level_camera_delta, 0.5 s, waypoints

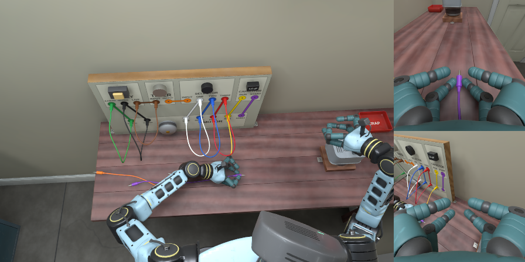R 430 856 467, -49 43 76, 84 0 55, 25, tips 19 -21 109, 19 21 110, -19 17 131, -19 -16 131. L 171 1168 408, 90 42 8, 9 0 -100, 25, tips 19 20 109, 19 -21 109, -19 -12 132, -19 12 132. Base. Camera 1996, 0 89 46, 100 0 0

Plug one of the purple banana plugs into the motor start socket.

R500500500500500500501t500500500i500500500m500500500r500500501 L587465448500498502499t500499499i500500500m499507497r500494498 B500500500
